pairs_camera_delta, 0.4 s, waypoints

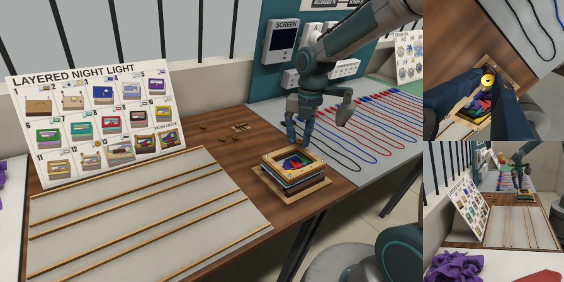R 285 5 733, 7 85 51, 85 22 -48, 23. Base. Camera 503, 5 -81 -59

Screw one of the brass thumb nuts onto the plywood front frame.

position x=-9 y=+3 z=-5 rotation rx=-2.8 ry=+45.8 rz=+32.3 grip=-22 | base forward=+0 left=+0 turn_left=+0.0
